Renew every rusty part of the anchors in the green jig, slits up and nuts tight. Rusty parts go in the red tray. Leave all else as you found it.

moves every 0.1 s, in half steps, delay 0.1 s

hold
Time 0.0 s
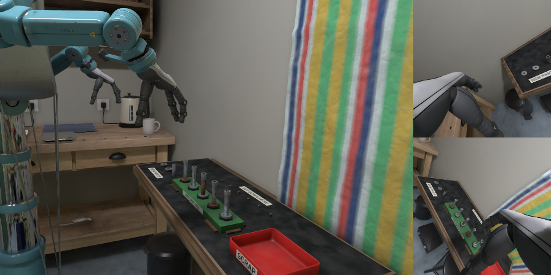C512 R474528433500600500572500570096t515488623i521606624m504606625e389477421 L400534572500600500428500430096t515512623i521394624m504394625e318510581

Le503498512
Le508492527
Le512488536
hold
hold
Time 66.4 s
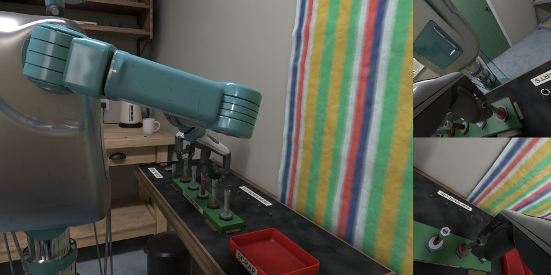C512 R511574456500600500600500505007t515531625i515562626m506543574e514516388 L487574508499600499575501566008t515469625i515437626m506456574e443511539

R500500500500496500500 L499500502500494500500i501508500
R500500500500492500500t500505499i501494498 L500500500500492500500t501496499i501505498
R500502500500486500500t501509497i502491496m500500497 L501500498500486500500t501492497i501508496m500500498
R502502501500456500500t501512496i502488495 L500500500501456498500t502487496i502510495m500500497
R502500501499420502500m500500497e514468431 L500500500501420498500m500500497e444500547
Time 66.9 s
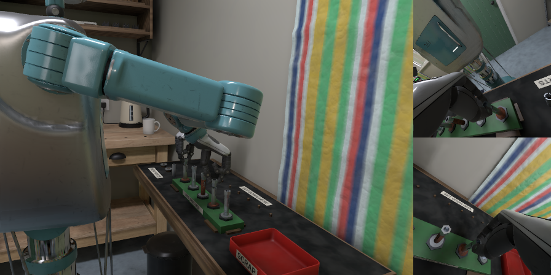C512 R511574456500600500599500515004t515532625i516559626m506543573e514516387 L487574508500600500567501574004t515468625i516442626m506456573e442511541

R500500500500398500500m500500497 L500500500500398500500m500500497
R498500499500392500500m500500497e504460418 L500498500500392500500t502489497m500500497
R498500499500392500500m500500497 L502498501500392500500m500500497
R498500499499394502500e502446457 L502500501498394499500e420484541
R499500502499410502500m500500497e504436486 L500498500496410498500m500500497
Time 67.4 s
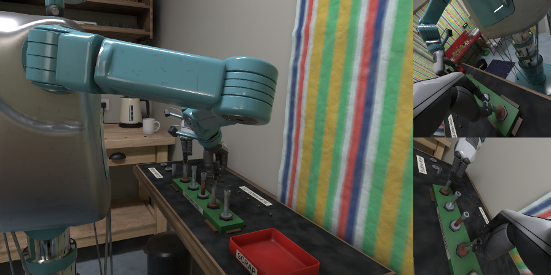C512 R510574456500600499538501592003t516533624i516558626m506543568e516503366 L488574508500600501472499596004t515468624i516442625m506456569e419510555

R502500501502432501500 L499498502498430499500
R500500500502444501500 L499500502500442500500
R500500500500446500500m500500497 L500500500500446500500m500500497
R502500501498446499500e501496512 L500500500500446500500
R501500503500446500500e500540500 L500500500500446500500
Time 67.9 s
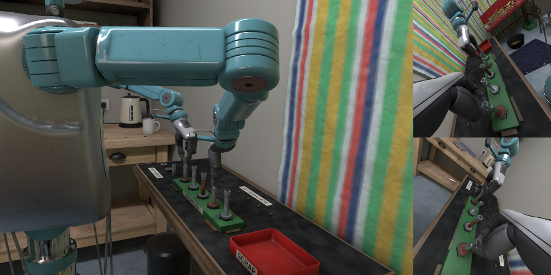C512 R511574456500600499489501599003t516533624i516558626m506544565e517493369 L487574508500600500428500569004t515468624i516442625m506456565e412507559

R500500500500446500500m500501498e499564497 L500500500500446500500m500499498e483512503
R498500499500442500500e497570507 L501500498500444500500
R498500499500430500500 L500500500500432500500
R498500499500418500500 L501500503500418500500
R498500499500408500500 L501500503501406498500t503488496
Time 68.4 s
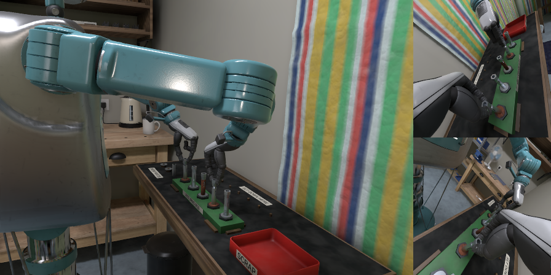C512 R510574456500600500431500573004t516533624i516558626m506545563e516509374 L487574508499600500401499513004t515468624i516442625m506455563e409512558

R498500499500400500500 L502500501501398498500
R500500500498394499500 L502500501501392498500e572542462
R500502500498392499500 L500500500500392500500
R500500500498416499500 L500498500500416500500
R501500498499458497500 L498500499502458501500
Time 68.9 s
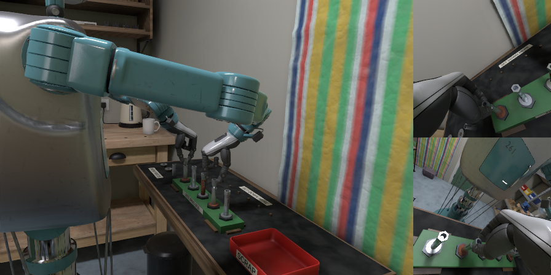C512 R510574457499600500400499492004t516533624i516558626m506545562e513511398 L488574508500600500428500430004t515467624i516441625m506455563e425523549

L500500500502488501500
hold
R500500500
Rt501505498i501495498 Lt501495499i500505499
Rt499500500i500499500 L500500500500502500500t499500500i500501500
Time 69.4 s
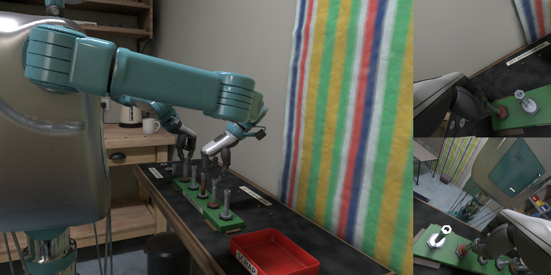C512 R510574456500600500401500487004t516532624i516559626m506545562e513511399 L488574508500600500432500426004t515467624i516441626m506455563e426523548

R500500500500504500500t500499500i500501500 L500500500500504500500t500501500i500499500
R500500500500508500500t500499500i500502500 L498500499500508500500t500502500i500499500
R500502500500532500500t500498500i500502500e509496471 L500500500500532500500t501502500i500498500
R500502500500570500500t500497500i499503500 L501500498500570500500t501503500i500497500
R500500500500596500500t500495500i499506500m500499504 L500500500500596500500t500504500i499495500m500502503e429454545
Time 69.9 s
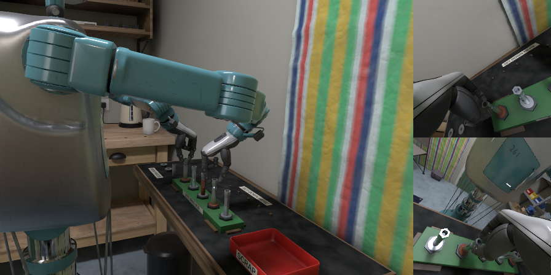C512 R510575456501600500401501514009t515529625i516562626m506545562e514511392 L488574508500600500415500447009t516470624i516438626m506455563e420520552

R500498500502606501500t500498500 L498498499500606500500t499502500m500501503
R502498501502602501500i500503500m500499508e507490407 L498498499497604501500m500501508
R502500501502594501500m500500505 L501500498497596501500m500499505e467454520
R502500501502586501500m500500503 L502500501498588499500i500500499m500500503
R501500498502576501500m500500502e502460457 L502498501498576499500m500500502
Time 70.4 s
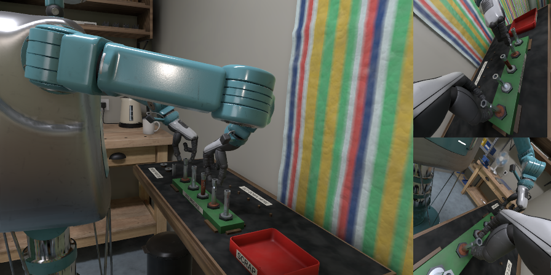C512 R511574457501600499442501581013t515527624i515567626m507543570e516509373 L487574508499600501404499526013t515473624i515434626m506456570e409510559

R500500500502566501500m500500502 L502498501498566499500m500500502
R502498501502562501500m500500502 L502498501498562499500m500500502
R500498500500562500500m500500502e501464494 L500500500500562500500m500500502
R498500499500562500500m500500502 L501500498500562500500m500500502
R497500501502562501500m500500502 L498500499500564500500m500500502
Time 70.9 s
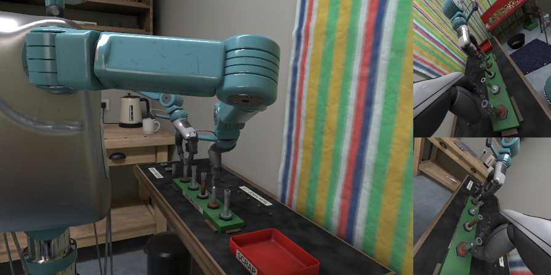C512 R510574456501600499498501600012t515527625i515567626m507543572e517499366 L488574508500600500435500576012t515473624i515434625m507456572e412505559

R502502501502568501500 L499500497500568500500
R504500500500584500500 L501498498500584500500
R504498502500598500500e500546535 L500500500500600500500
R502498501503606499500 L498500499498606499500
R502498501501608498500e496538577 L498500499500608500500e585502448
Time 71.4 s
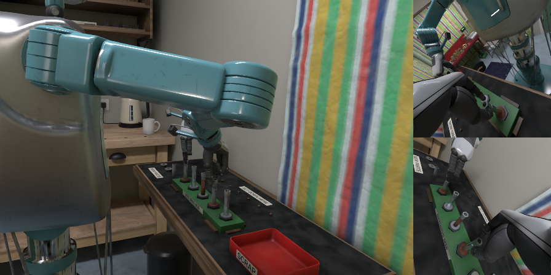C512 R511574456499600499566501575012t515527625i515567626m507543574e516508368 L487574508500600500506500600012t515473624i515434625m507456574e425510553

R500500500500608500500 L498500499502608501500
R500500500500598500500 L500500500502598501500
R498502499498560499500e490520555 L501500503502560501500
L501500503
hold
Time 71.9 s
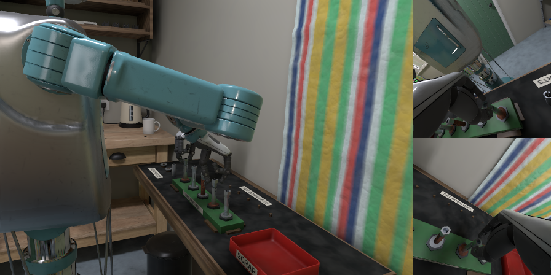C512 R511574456499600500600501509012t515527625i515566626m507543574e514517386 L487574508499600499573501569012t515473624i515434625m507456574e442511540

hold
R500500500500500500500t500504500i500495500 Lt501496500i500502500
Rt500505500i500493500 Lt500495500i500504500
R500500500500498500500t500505500i501493500 L500500500500498500500t500495500
R500500500500496500500t500505500i501492500 L500500500500496500500t500495500i500504500
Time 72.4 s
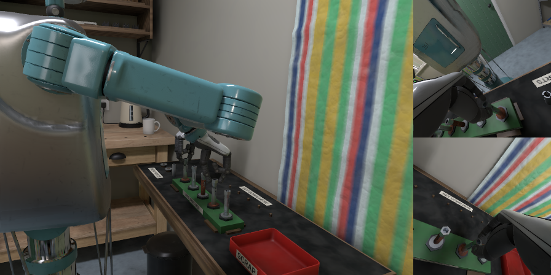C512 R511574456500600500600500509006t515531625i515562626m507543574e514517387 L487574508500600500572501569008t515469624i515436625m507456574e443511540

R500500500500492500500t500501500i500497499 L500500500500492500500t500496500i500504500
R500500500500482500500t500504499i501494498 L500500500500482500500t500501500i500504500
R500502500500450500500t500509497i501491496m500500497 L500502500501450498500t500497499i500502499e466496531
R500502500500418500500t501512496i502489496 L500502500501416498500t501492498i501505498m500500498
R498500499500400500500m500500497e509462418 L500500500500400500500t502488496i502508497m500500497
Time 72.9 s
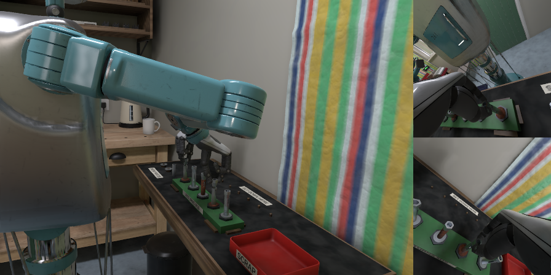C512 R511574456500600500590500543003t516532624i516559626m507543572e515514378 L487574508500600501543499590004t514467624i516439625m507456573e436511546

R500500500500396500500m500500497 L500500500498398499500
R500500500499396502500t500510497m500500497 L502500501498398499500i501509498m500500497e418488546
R498500499499400502500m500500497 L502500501498400499500t502490497i501509497m500500497
R500500500500416500500e503442488 L500498500498416499500m500500497
R500500500502432501500m500500497 L499498502498432499500m500500497
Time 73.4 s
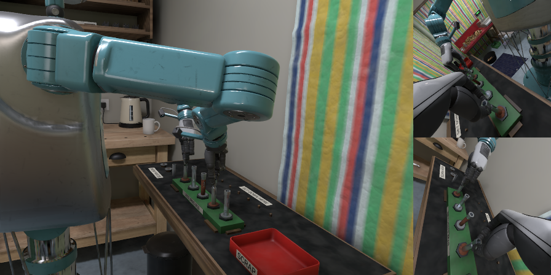C512 R510574456500600499523501597003t516533624i516559626m507543568e516501366 L488574508500600500457500591003t515466624i516439625m507456569e416508557

R500500500499440502500 L499500502500440500500
R502500501500442500500 L500500500500442500500m500500497
R504500502500444500500m500500497e501510507 L500500500500444500500
R499500502500444500500e499550497 L500500500500444500500m500500497
R498500499500442500500e497564501 L500500500500444500500
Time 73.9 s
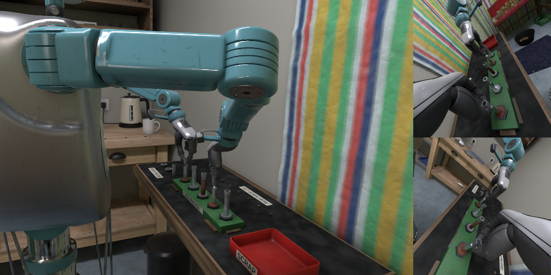C512 R511574457500600499476501597003t516533624i516559626m507544565e517496368 L487574508500600500421500561003t515466624i516439625m507456565e411505559

R498500499500434500500m500501499 L500500500500436500500
R498500499500424500500 L500500500500424500500
R497500501500416500500 L501500503500414500500
R498500499500406500500 L502500501500406500500
R498500499498400499500 L502500501501400498500
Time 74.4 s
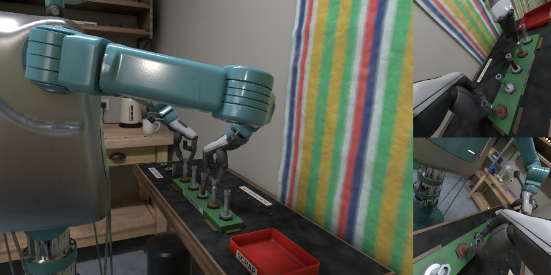C512 R510574456500600500415500553004t516533624i516559626m507544563e516510380 L487574508499600500401499489003t515466624i516439625m507456563e412513557

R500500500498396499500e486502603 L502500501501396498500
R500500500499396497500 L501500503500396500500
R501500498499396497500e477482595 L499500502500398500500e578538445
R501498498499412497500 L498500499502398501500e579524442
R501494498498452499500 L499500497501398503500e585490444
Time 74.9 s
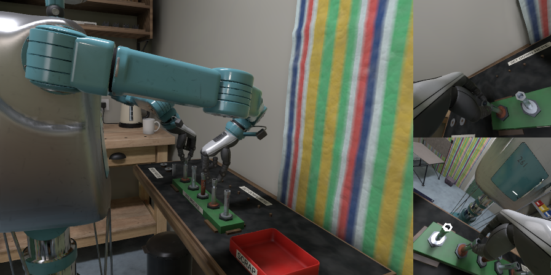C512 R510574456500600501406500466004t515533624i516559626m507545563e511508404 L487574508501600500450500413003t515466624i516439625m507456563e431523545

R501494498 L501496498502412501500e575458460
R503496499499498497500 L500492500502450501500e547454479
L500492500e518470495
hold
L500500500
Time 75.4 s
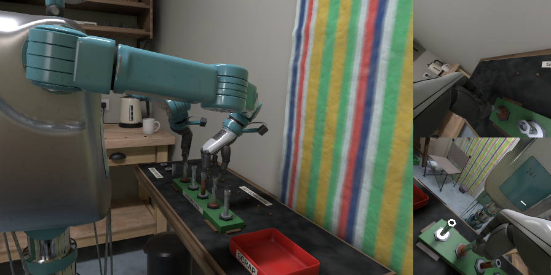C512 R510573456501600500408501460004t515533624i516559626m507545563e511507406 L487573508500600500489500401003t515466624i516439625m507456563e441515540

R501502498
hold
R502498501500504500500 L504498502500504500500
R505490502500512500500 L511490500500512500500e508474501
R514484504500528500500 L526486501500524500500e511450505
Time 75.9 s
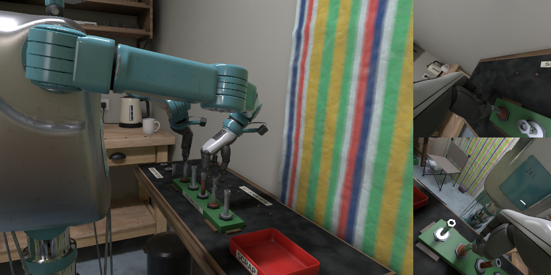C512 R511572457501600500407501463004t515533624i516559626m507545563e511507405 L488572508500600500485500401003t515466624i516439625m507456563e442513540

R522482505502546501500 L544482500500542500500e507440508
R527486508502560501500 L557488500500558500500t503490497m500499499e500450509
R531492510500568500500 L565504501500566500500e493478510
R533498510500570500500 L569526503498568499500e486506511
R533500510502570501500t502510497 L569550503498568499500e488518508
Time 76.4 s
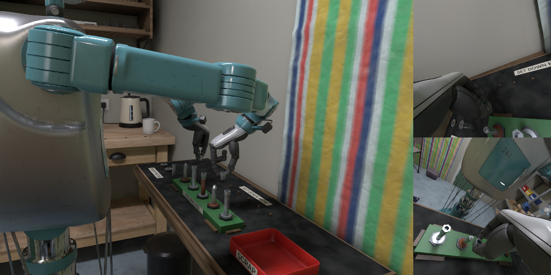C512 R517569458501600500401501510004t515533624i516559626m507545563e513507399 L502571508499600501443500418003t517466624i516439625m507455563e443504542

R533500510502572501500 L569564503499568497500t500490497e495522502
R531500510500572500500 L568570500499570497500
R533500510500570500500e508492453 L568566500498568499500
R533498510502570501500e506486452 L565556501500566500500
R533500510502572501500 L556542501499558497500
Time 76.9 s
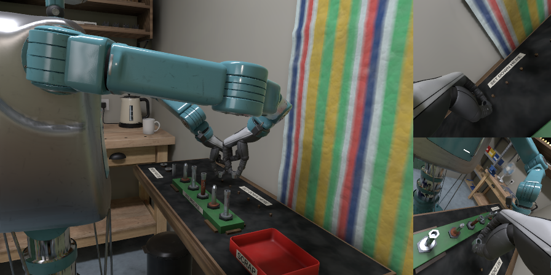C512 R526569462500600500432500574004t516533624i516559626m507545563e516506384 L521588509499600501404499472003t517466624i516439625m507455563e443510540

R531500510500572500500 L541528501499540497500
R531502510500570500500 L524516500499524497500
R533508510500570500500e503476479 L511508500t499491497
R533522510501572498500e502466495 L502502501
R532546512501572498500 L500500500500500500500
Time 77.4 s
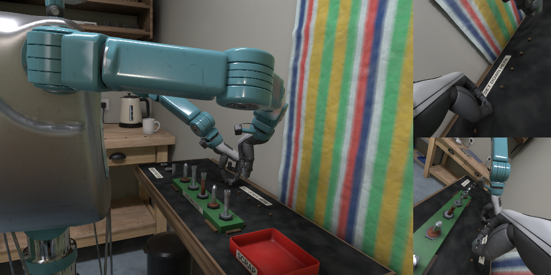C512 R534571464500600499485501599004t516533624i516559626m507545563e517502377 L528593509501600500400501493003t517466624i516439625m507455563e445511538

R530560511502570501500
R526560510502562501500e499488541
R525556509500556500500e498514534
R526552510500558500500e495548520
R531548510501564498500
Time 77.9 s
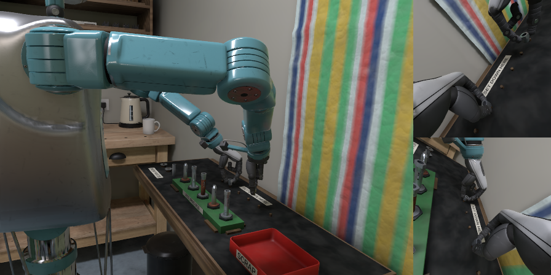C512 R542587467499600499547502588004t516533624i516559626m507545563e517502385 L528592509501600500400501493003t516466624i516439625m507455563e445511537

R527536508502556496500
R519524506501540498500
R509512504500522500500
hold
hold
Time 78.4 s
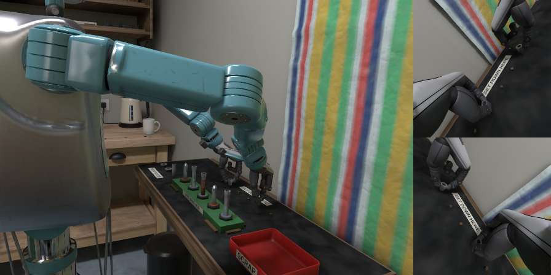C512 R546593468499600500571501570004t516533624i516559626m507545563e515509388 L528592509501600500400501493003t516466624i516439625m507455563e445511537

R502502501 L501502503
R502504501
R499506502 L501504503
R500506500 L502506501
R500508500 L500510500
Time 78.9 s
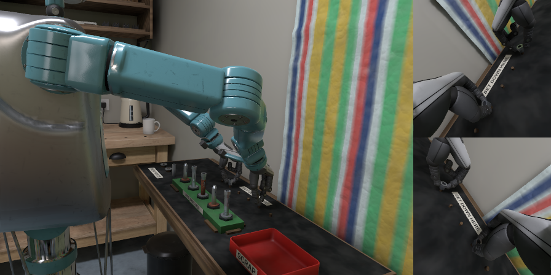C512 R546594468499600499571501570004t516533624i516559626m507545563e515510389 L528593510500600500400500493003t516466624i516439625m507455563e445511537

R500510500 L500510500
R500510500 L500508500
R500508500 L500508500
hold
hold
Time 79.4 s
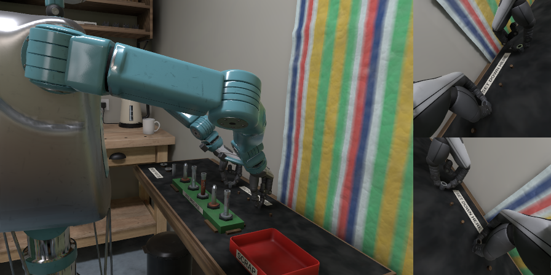C512 R546596468500600500571501570004t516533624i516559626m507545563e515512389 L528596510501600500400501493003t516466624i516439625m507455563e446513537

hold
Rt501505499i501495499 Lt500495499i500505499
Rt499500500i500499500 Lt501500500i500501500
Rt500499500i500501500 Lt500501500i500499500
R500498500t500498500i500501500 L500498500t500502500i500499500
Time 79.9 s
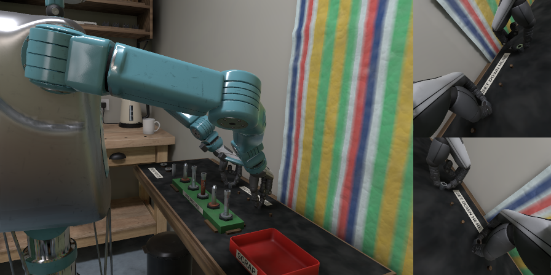C512 R546596468500600500571501570006t515531624i516560626m507545563e515512389 L528596510501600500400501493005t516467624i516438625m507455563e446513537

R500486500t501498500i500502500 L500488500i500498500
R500470500t500497500i499503500 L500474500t500503500i500497500
R494444499t500495500i499506500m500500503 L496452500e495464515
R485422495500498500500t499497500i499505499m500499504e511446476 L491432500t500504500m500501505
R456414485500496500500m499499508e510438458 L468420499t499503500m500502507
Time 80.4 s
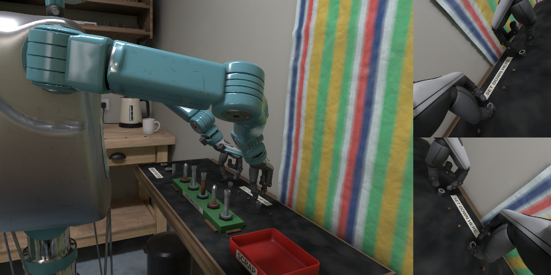C512 R546587468500600500571500570012t516527624i515565626m507544565e516508387 L527588510501600500400501493010t516470624i516435625m507455563e445509538

R424420474500492500500e508444449 L440420497499498502500i499499500m500501508
R395440465500490500500e503460449 L411434497m500502504
R381462461499488502500m500500502e500480452 L390454496500496500500m500501503
R387484464499488502500m500500502e499496464 L379476496500496500500t500501500i500499500m499500502
R404498470499490502500m500500502e499504478 L383492495499496502500m499499503
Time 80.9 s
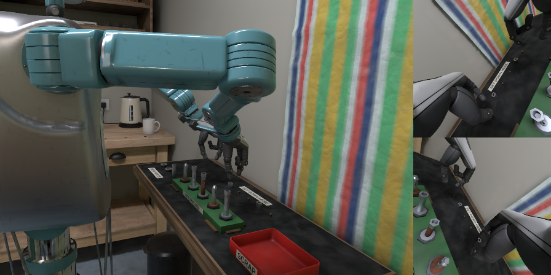C512 R522571460500600500565500576014t515526624i515567625m506543571e517496375 L506571509501600500400501490011t515472624i515434625m507458571e432498550

R438504481m500500502e500502491 L407500497
R471506491m500501502 L431502497499498502500
R490518498500498500500 L461506500
R496534498 L485510500
R500542500 L498522499
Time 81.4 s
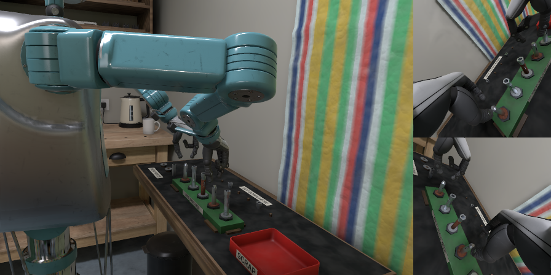C512 R510574457500600500562500579014t515526624i515567625m506544574e517499372 L488571508501600500401501489013t515473624i515433625m506457574e417499558

R502540501 L500534500
R500530500 L500540500
R500520500 L500536500
L500526500
L500516500
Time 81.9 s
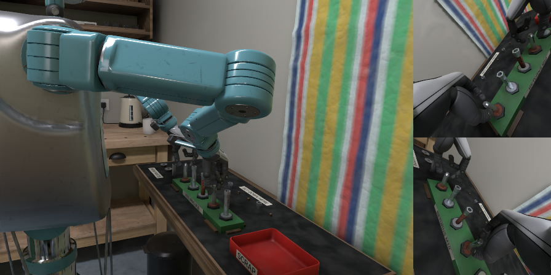C512 R511581457500600500562500579014t515526624i515567625m506544574e517504373 L488580508500600500401500489013t515473624i515433625m506457574e418504557

L500508500
hold
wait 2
Rt500505500i500496500 Lt500496500i500505500
L502500501500498500500
Rt500505500i500496500 Lt500496500i500505500
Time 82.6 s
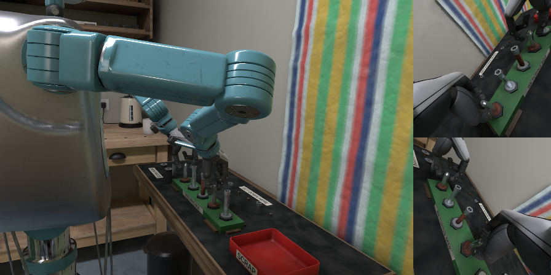C512 R511581457500600500562500579011t515528624i515565625m506544574e517504373 L488581508500600500401500488011t515472624i515435625m506457574e418505557

Rt500505500i501496500 L500500500500502500500t500496500i501505500
Rt500504500i501496500 L500500500500502500500i501505500
Rt500505500i501496500 Lt499497500i500505500
Rt500505500i500496500 Lt500496500
R501498498t500502499i500498499 L500498500t500497499i500503499
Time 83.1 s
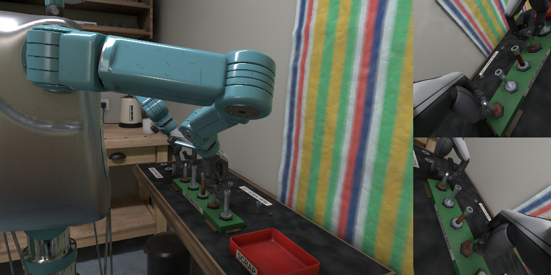C512 R511581457500600500562500579003t515534625i516561625m506544574e517504373 L488581508500600500401500489004t515468624i516441626m506457574e418505557

R501488498t500506498i500495498m500500498 L500486500t501494498i501507497m500500498
R500472500t501509496i501491496m500500497 L500470500t501491497i502510496m500500497
R500446500t501510497i501491497m500500497e503458499 L500444500e494466504
R500426500t501510497i502491497m500500497 L500426500t501490497m500500497e494452504
R498428499m500500497 L500428500i501509497m500500497
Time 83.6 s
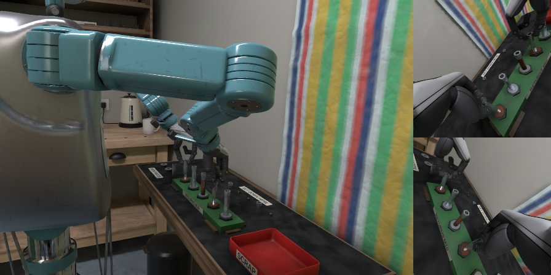C512 R511573457500600500562500579001t515535624i516559625m506544572e517496372 L488572508501600500401501489002t515466624i516443625m506457571e417498558

R500442500m500500497 L500444500m500500497
R504466500m500500497 L505468502m500500497
R515486500499502502500 L516488507
R542504499499508502500m500500497 L545504518500498500500m500500497
R574518496500512500500 L575514532500496500500
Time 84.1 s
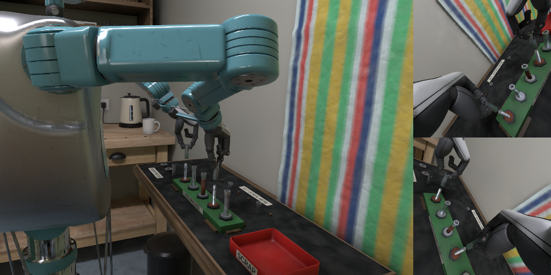C512 R512563456500600500562500578001t515536624i517559625m506544568e517491370 L489562509500600500401500489002t515466624i516442625m506456567e416494558

R604540494500516500500m500500497e501518498 L601536544500494500500m500500497e557510475
R623558494500520500500e502526510 L614558549500494500500e570522466
R626568493500520500500m500501497e502536521 L606570548500494500500e570534462
R617570494501518498500e501542527 L587572540501496498500m500499498e559542463
R588560496501514498500 L555562525e539538472
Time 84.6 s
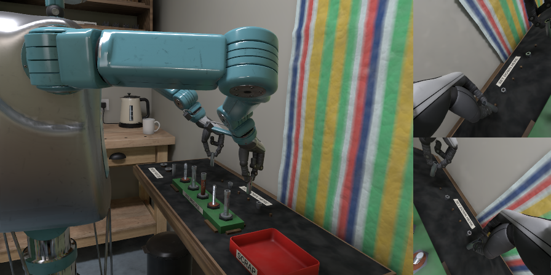C512 R542576455499600500574501567001t515536624i517559625m506545563e517499373 L516575521499600500401499483002t516466624i516442625m506456564e434500549

R556548497501508498500 L525552512501498498500
R527532499501504498500 L508534506
R509520500 L502520501
L498510499
hold
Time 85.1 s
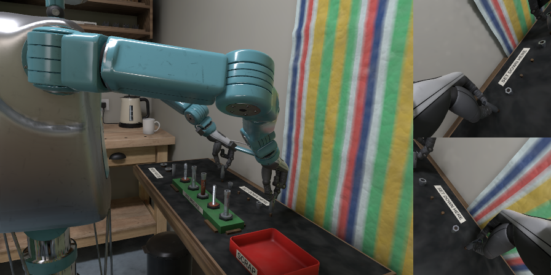C512 R553585455499600500578501562002t515536624i517559625m506545562e517504376 L522585523500600500402500482002t516466624i516442625m506455562e437505546

L500500500
hold
hold
R498502499 L502502501
R498504499 L502504501
R498506499 L502506501
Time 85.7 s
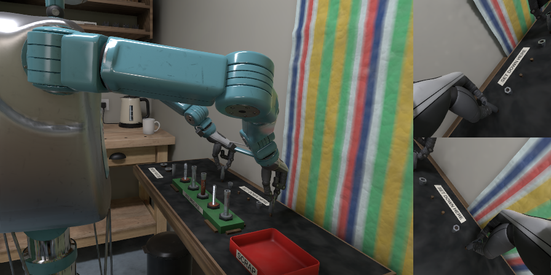C512 R552586455500600500578500562002t515536624i517559625m506545562e517504376 L522586523500600500402500482002t516466624i516442625m506455562e437506546

R500506500 L500506500
R499508502 L500508500
R499510502 L500510500
R500508500 L500510500
R501506498 L500508500
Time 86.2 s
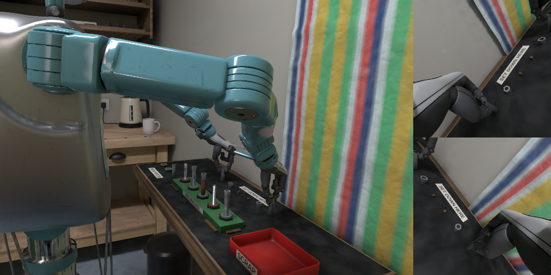C512 R552588455500600500578500563002t515536624i517559625m506545562e517506376 L522588524500600500402500482002t516466624i516442625m506455562e438508545

hold
R500502500
hold
hold
hold
Rt501504499i500499500m500500501
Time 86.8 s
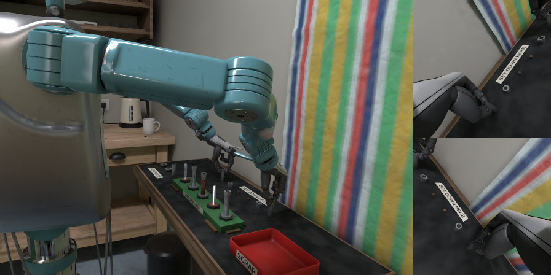C512 R552589455500600500578500562002t515536624i517559625m506545562e517506377 L522589523500600500402500482002t516466624i516442625m506455562e438508545

Rt500487503i499513503m500500502
Rt499469502i498533502m500498507
Rt500459500i499541499m500498508
Rt500467497i500528497m500500506
Rt501480497i501516496m500500506
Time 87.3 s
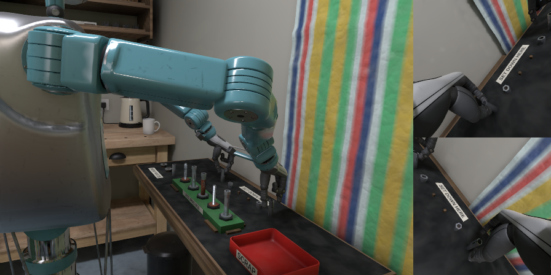C512 R552589455500600500578500562042t515510627i515589628m506543569e517506377 L522589524500600500402500482002t516466624i516442625m506455562e438508545

Rt500489497
Ri500504499
Lt500490497
Lt500492498i501505499
Lt499505501i499491502m500500502
